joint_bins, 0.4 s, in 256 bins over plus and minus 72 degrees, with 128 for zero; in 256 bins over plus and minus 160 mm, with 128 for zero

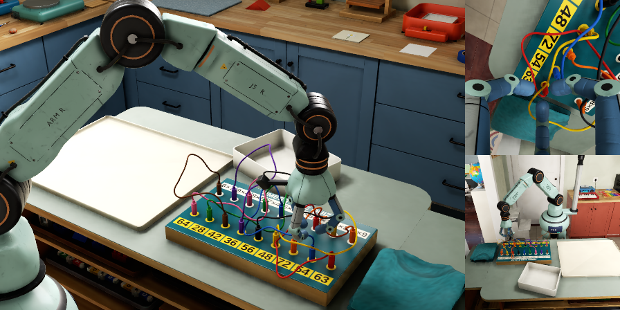R joints 48 34 86 9 54 -53, 362 -414 930, 1 0 -100, 100 0 1, 23, tips 0 -20 133, 17 10 133, -17 10 133. Torso joints 248. Base. Camera -535 -870 1669, 71 50 -49, 57 -82 -2

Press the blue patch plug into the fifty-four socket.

126 134 123 128 126 130 42 128 128 128 128 128 128 128 128 128 128 128 128 128
